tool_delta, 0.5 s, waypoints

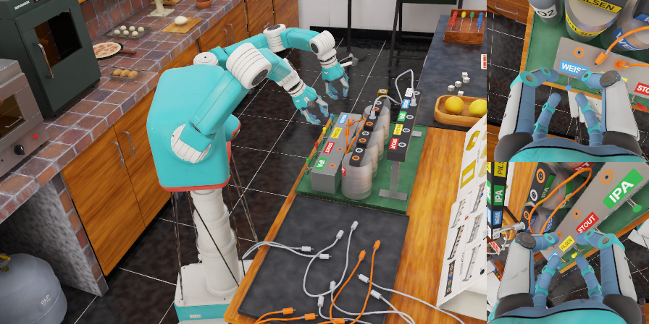R 165 896 1445, 54 84 3, -73 45 51, 36, tips 0 -25 123, 24 0 123, 0 25 123, -25 0 123. L 266 933 1652, 30 95 -3, 57 -21 -79, 36, tips 0 25 123, 25 0 123, 0 -24 123, -25 0 123. Base. Camera 1138, -7 59 80, 99 11 0

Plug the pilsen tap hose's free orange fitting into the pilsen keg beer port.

R500500500500500500500i501500500m500500500r499500500 L485537504516505437499t500500500i500500501m500501500r500500500 B500500500
